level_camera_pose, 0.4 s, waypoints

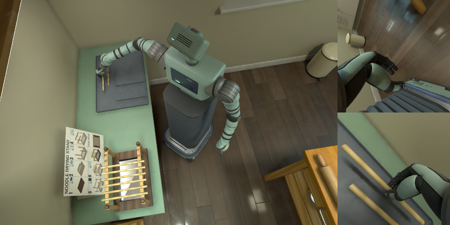R -641 1442 995, 0 100 0, -98 0 -19, 7, tips 12 27 105, 17 47 106, 3 47 105. L 326 1745 482, -35 92 20, -91 -28 -30, 30, tips 13 -18 104, 17 -61 105, 3 -60 105. Base. Camera 2300, -6 91 41, 100 6 0
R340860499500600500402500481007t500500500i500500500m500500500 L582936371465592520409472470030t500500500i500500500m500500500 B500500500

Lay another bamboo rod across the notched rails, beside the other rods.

R350841473500600500408500460000t502514496i500492497m500496498 L581936371465592520409472470030
